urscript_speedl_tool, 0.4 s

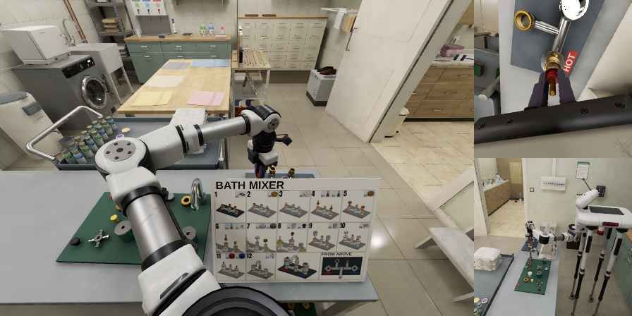R 83 486 467, 0 100 0, 48 0 -88, 17. Base. Camera 1462, 0 66 75, 100 0 0

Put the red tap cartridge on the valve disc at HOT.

speedl(in_tool([0.002, 0.002, 0.014, 0.00, 0.00, 0.00]), a=5)
rq_move(232)
set_base([0.000, 0.000, 0.000])
